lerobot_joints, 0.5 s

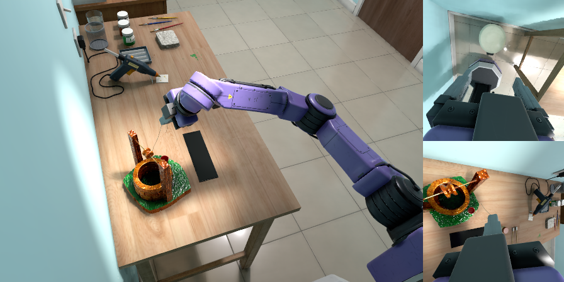R joints 117 84 83 80 32 104 128, 508 -676 216, 35 -44 -83, 11 -86 50, 0. L joints 141 -9 45 70 6 -91 73, 499 -54 192, 0 0 -100, 0 -100 0, 94. Torso joints 582. Camera 616 -86 881, -25 -57 -79, -94 33 5
{"right_j1.pos": 117.4, "right_j2.pos": 83.9, "right_j3.pos": 83.0, "right_j4.pos": 80.0, "right_j5.pos": 32.1, "right_j6.pos": 103.9, "right_j7.pos": 127.7, "right_grip.pos": 0, "left_j1.pos": 141.2, "left_j2.pos": -9.2, "left_j3.pos": 44.6, "left_j4.pos": 70.1, "left_j5.pos": 5.6, "left_j6.pos": -90.7, "left_j7.pos": 73.5, "left_grip.pos": 100, "t1.pos": 582.3}

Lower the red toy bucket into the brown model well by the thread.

{"right_j1.pos": 125.0, "right_j2.pos": 84.7, "right_j3.pos": 86.8, "right_j4.pos": 86.1, "right_j5.pos": 28.2, "right_j6.pos": 100.1, "right_j7.pos": 111.3, "right_grip.pos": 0, "left_j1.pos": 141.2, "left_j2.pos": -9.1, "left_j3.pos": 44.6, "left_j4.pos": 70.2, "left_j5.pos": 5.6, "left_j6.pos": -90.7, "left_j7.pos": 73.5, "left_grip.pos": 100, "t1.pos": 582.4}
